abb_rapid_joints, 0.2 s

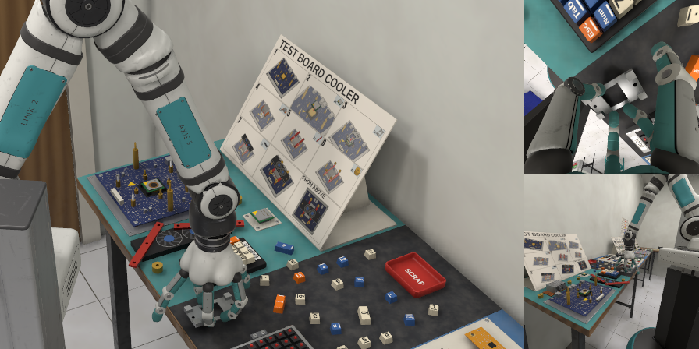R joints 67 21 137 1 23 78, 195 -322 27, 0 1 -100, -83 -55 -1, 40, tips 0 -29 146, 89 -29 145, 15 24 146, -12 23 145, -89 -29 145. Torso joints 708. Base. Camera -953 -409 1085, 83 1 -56, 3 -100 4
MoveAbsJ [67.4,21.3,136.8,0.6,22.6,78.3], vmax, fine, tool0;
g_MoveTo 39.6;
Set_thumb [0.0,-28.6,145.9];
Set_index [89.1,-29.2,145.0];
Set_middle [14.9,24.2,145.8];
Set_ring [-12.3,23.4,145.1];
Set_little [-89.2,-28.7,145.4];
Set_torso [707.9];
Set_base [0.0,0.0,0.0];

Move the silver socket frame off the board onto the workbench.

MoveAbsJ [67.2,23.1,136.7,0.2,20.7,79.0], vmax, fine, tool0;
g_MoveTo 25.0;
Set_thumb [0.0,-10.5,136.9];
Set_index [88.8,-29.2,145.1];
Set_middle [7.9,10.2,138.8];
Set_ring [-7.3,10.5,139.1];
Set_little [-89.1,-28.6,145.4];
Set_base [0.1,0.0,0.0];
